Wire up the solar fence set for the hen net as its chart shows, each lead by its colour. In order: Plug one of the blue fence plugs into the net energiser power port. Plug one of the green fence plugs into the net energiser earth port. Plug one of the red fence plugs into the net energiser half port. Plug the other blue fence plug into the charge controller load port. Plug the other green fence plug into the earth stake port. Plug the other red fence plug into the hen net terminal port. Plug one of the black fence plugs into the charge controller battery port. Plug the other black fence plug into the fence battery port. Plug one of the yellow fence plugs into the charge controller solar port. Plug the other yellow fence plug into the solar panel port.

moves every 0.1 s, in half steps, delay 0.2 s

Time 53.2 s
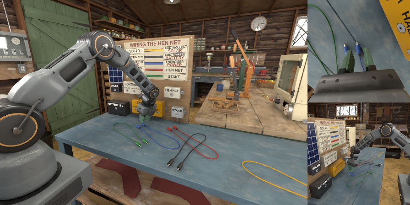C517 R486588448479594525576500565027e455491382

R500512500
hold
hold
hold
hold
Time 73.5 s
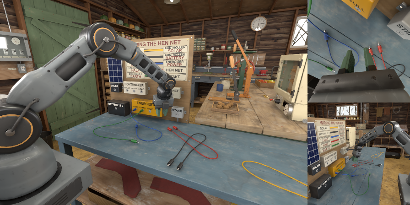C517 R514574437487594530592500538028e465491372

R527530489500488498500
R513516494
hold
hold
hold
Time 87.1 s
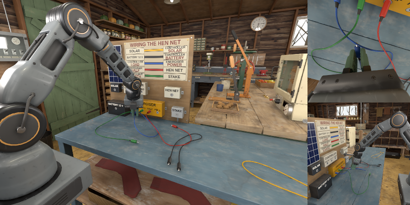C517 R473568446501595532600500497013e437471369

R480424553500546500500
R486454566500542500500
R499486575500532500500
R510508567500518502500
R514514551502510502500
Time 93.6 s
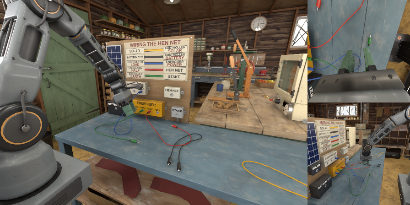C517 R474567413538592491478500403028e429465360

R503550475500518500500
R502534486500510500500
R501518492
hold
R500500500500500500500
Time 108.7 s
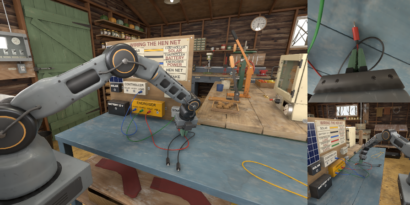C517 R537591419495594532599500516003e477501366

R500500500500500500524
hold
hold
hold
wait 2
R500496502
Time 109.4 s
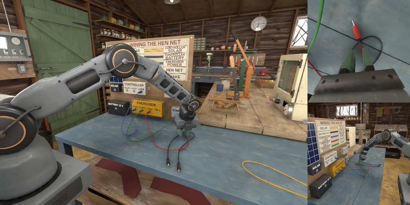C517 R537591419495594532599500516027e477501366

R501480506500494500500
R500462514500488500500
R500458530500474500500
R499466544500464500500
R499480544500464500500
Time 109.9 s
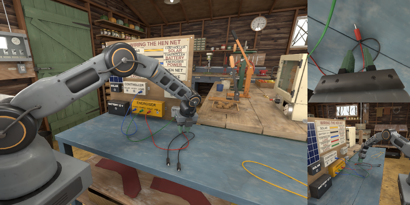C517 R537585423492594532597500525027e476501367

R498488536500472500500
R499494520500484500500
hold
hold
hold
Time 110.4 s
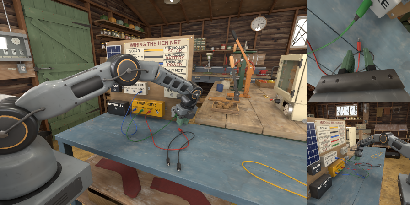C517 R537582430485594529589500545027e477508371

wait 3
R499510506500508500500
R496520513500516500500
R492530517498518500500
R494530519500518500500
R496534515500514500500
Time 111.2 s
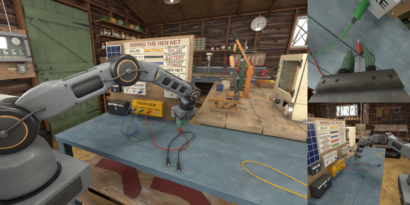C517 R536586432488595530593500537027e477509372

R499534506500510500500
R501528494
R504522485
R506512481
R506506483
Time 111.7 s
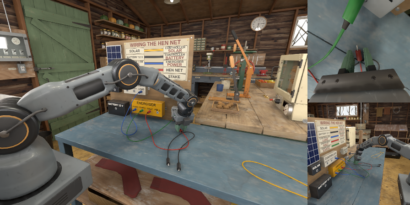C517 R536593433490595531596500529027e477511373

hold
hold
hold
R498506500
hold
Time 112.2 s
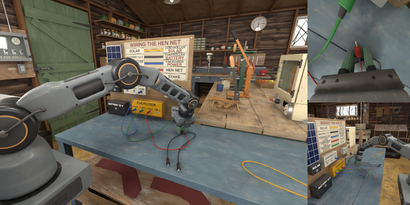C517 R537593431491595531595500530027e478511372

R498504502
hold
hold
hold
hold
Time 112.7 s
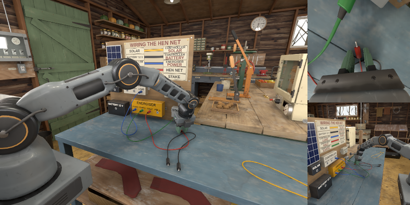C517 R537594431490595531596500530027e478511373

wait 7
R500502500
hold
hold
hold
hold
hold
hold
R500502500500500500473
hold
hold
hold
hold
hold
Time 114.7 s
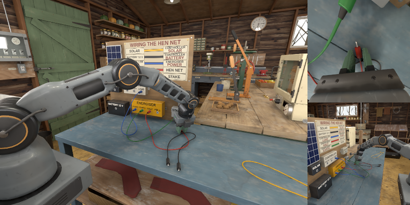C517 R536594431490595531596501530014e478511373

R500500500
R500484500
R498460500500502500500
R492428503500508500500
R482406504500516500500
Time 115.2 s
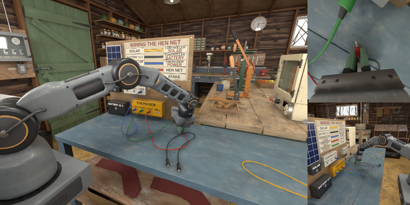C517 R537592431490595531596500529012e477509372

R472396505500526500500
R467392506500532500500
R463394511500536500500
R459398513500540500500
R454414522500546500500
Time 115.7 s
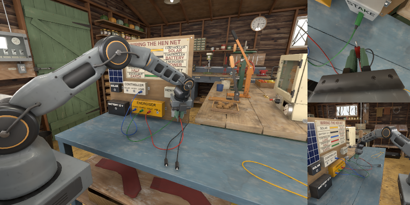C517 R531567432497595532600500509012e466489369

R450430532500552500500
R455460544500550502500
R468486550500542502500
R484508548502528500500
R495514539502516500500
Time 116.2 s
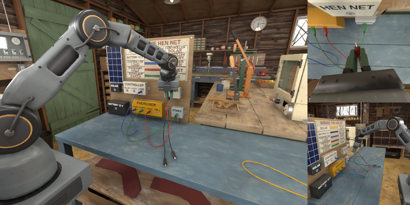C517 R519549440510595530595500468012e455480369

R499510520500508500500
hold
R500500500
hold
hold
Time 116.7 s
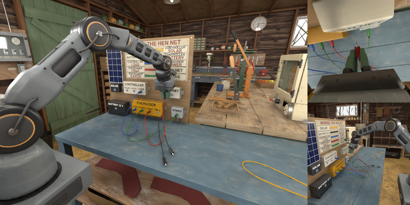C517 R518552447514595529591500458012e455482373

hold
hold
R511496507
R522494515
R525496519
R519498522
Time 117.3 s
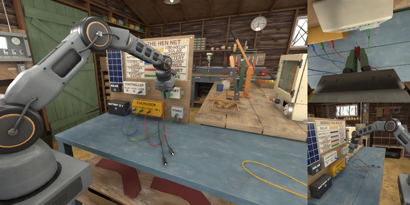C517 R519551448514595529591500458012e456484374

R512498519
R508500515
R508500513
R506500513
R505500509
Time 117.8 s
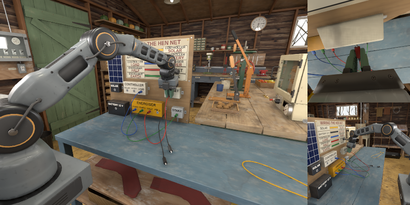C517 R523550452513595529591500458012e459490377

hold
hold
hold
hold
R505500507
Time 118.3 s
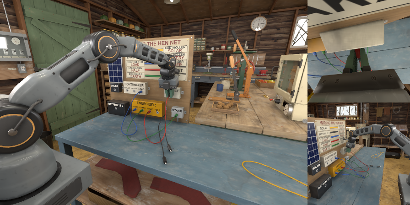C517 R523550453513595529591500458012e460491378

R506500513
R508500515
R508500517
R510500519504500498500
hold
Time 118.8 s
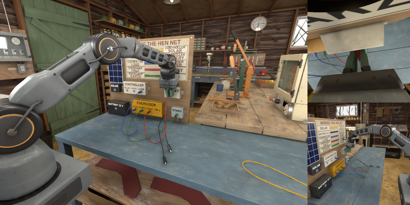C517 R524550454512595528591501458012e461493379

R508500513
hold
hold
R505500507
R502500504
